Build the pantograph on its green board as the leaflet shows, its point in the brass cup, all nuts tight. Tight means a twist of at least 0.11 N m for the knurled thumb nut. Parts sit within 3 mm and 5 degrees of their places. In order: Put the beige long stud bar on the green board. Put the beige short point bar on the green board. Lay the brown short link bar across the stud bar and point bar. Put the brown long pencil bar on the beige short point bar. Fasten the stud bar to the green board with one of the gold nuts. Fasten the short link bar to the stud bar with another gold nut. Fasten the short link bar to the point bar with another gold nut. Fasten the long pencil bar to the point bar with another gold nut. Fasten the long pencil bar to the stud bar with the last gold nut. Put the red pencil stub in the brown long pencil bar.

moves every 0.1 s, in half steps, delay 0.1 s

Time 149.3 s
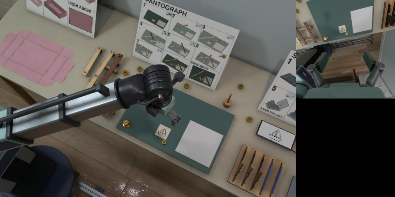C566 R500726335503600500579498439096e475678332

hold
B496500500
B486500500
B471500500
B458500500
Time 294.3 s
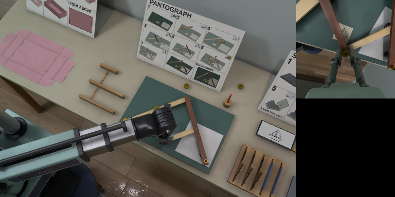C566 R502792332500600500594500467022e478735325

R500500500500656500500
R500500500500614500500
R500500500500566500500
hold
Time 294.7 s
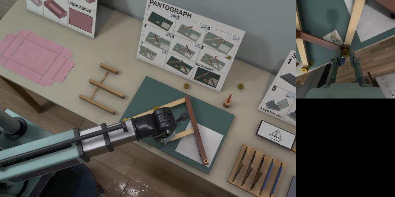C566 R502792332500600500552500415022e478735325

hold
hold
hold
R500500500499450499515
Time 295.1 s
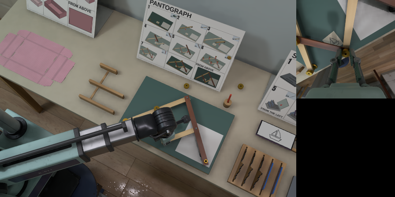C566 R502792332500600500549500413022e478735325

R500500500500400500511
R500500500500362500500
R500500500500346500500
R500500500500340500500
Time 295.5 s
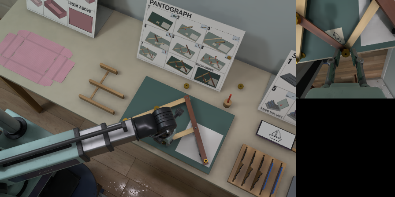C566 R502792332500600500590500457033e478735325

R500500500500338500500
R500500500500336500500
R500500500500336500500
R500500500500336500500
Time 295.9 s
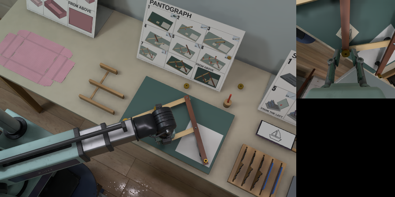C566 R502792332500600500590500544033e478735325

R500500500500336500500
R500500500500336500500
R500500500500336500500
R500500500500336500500
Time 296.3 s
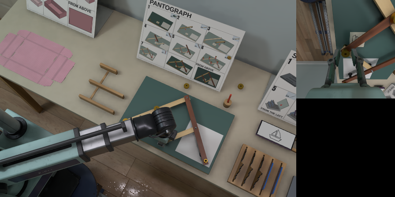C566 R502792332500600500522500598033e478735325

R500500500499336501500
R500500500499336501500
R500500500500336500500
R500500500500336500500
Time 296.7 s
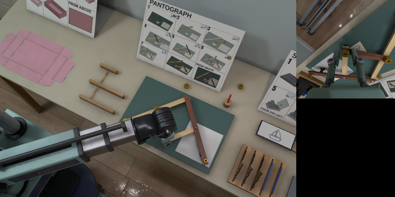C566 R502792332500600500437500578033e478735325

R500500500500336500500
R500500500500336500500
R500500500500336500500
R500500500500336500500
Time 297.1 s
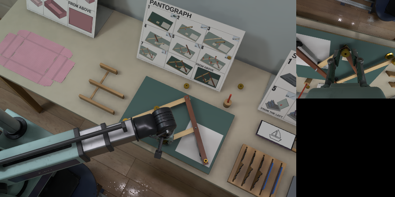C566 R502792332500600500400500499033e478735325

R500500500500336500500
R500500500500336500500
R500500500500346500467
R500502500500386500500
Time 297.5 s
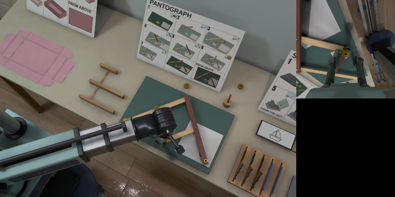C566 R502792332500600500430500429033e478735325

hold
hold
R500502500500490500500
hold
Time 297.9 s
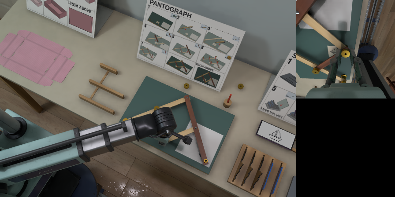C566 R502792332500600500462500408024e478735325

R500502500500508500500
R500502500500550500500
R500502500500598500500
R500502500500636500500
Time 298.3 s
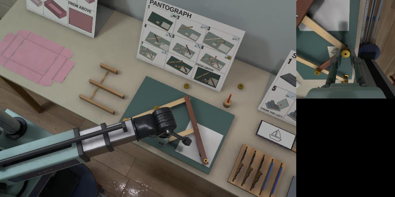C566 R502792332500600500451500413023e478735325

R500502500500654500500
R500502500500662500500
R500502500500664500500
R500502500500664500500
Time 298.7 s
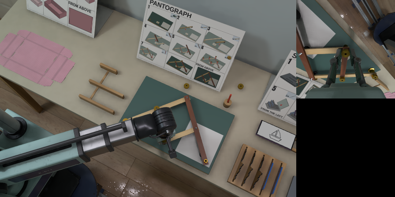C566 R502792332500600500403500477023e478735325

R500502500500664500500
R500502500500664500500
R500500500500664500500
R500500500500664500500
